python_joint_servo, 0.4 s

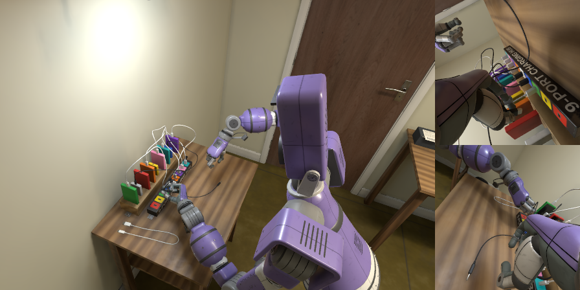R joints 88 74 -70 103 111 -55 -54, 460 -268 119, 2 3 -100, 34 94 4, 17, tips 16 25 107, 17 69 108, 6 44 74, -10 40 66. L joints 42 6 -29 99 26 -29 -100, 599 -34 111, 98 -1 -18, 2 100 6, 2, tips 15 -38 124, 24 -55 125, 5 -55 125, -11 -43 56. Torso joints 402. Base. Camera 176 589 1049, 24 -71 -66, -92 -38 8
right.servo_j([1.528, 1.300, -1.224, 1.801, 1.930, -0.959, -0.943])
right.gripper.move(0.017)
right.move_thumb(0.016, 0.025, 0.107)
right.move_index(0.017, 0.069, 0.108)
right.move_middle(0.006, 0.044, 0.074)
right.move_ring(-0.010, 0.040, 0.066)
left.servo_j([0.733, 0.112, -0.511, 1.736, 0.460, -0.507, -1.737])
left.gripper.move(0.002)
left.move_thumb(0.015, -0.038, 0.124)
left.move_index(0.024, -0.055, 0.125)
left.move_middle(0.005, -0.055, 0.125)
left.move_ring(-0.011, -0.043, 0.056)
torso.move(0.402)
base.move(0.000, 0.000, 0.000)

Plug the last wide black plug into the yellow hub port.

right.servo_j([1.530, 1.298, -1.224, 1.798, 1.929, -0.962, -0.943])
right.gripper.move(0.016)
right.move_thumb(0.016, 0.024, 0.107)
right.move_index(0.017, 0.069, 0.107)
right.move_middle(0.006, 0.044, 0.073)
right.move_ring(-0.010, 0.041, 0.065)
left.servo_j([0.785, 0.111, -0.544, 1.553, 0.535, -0.370, -1.737])
left.gripper.move(0.000)
left.move_thumb(0.020, -0.072, 0.106)
left.move_index(0.019, -0.036, 0.116)
left.move_middle(0.005, -0.038, 0.115)
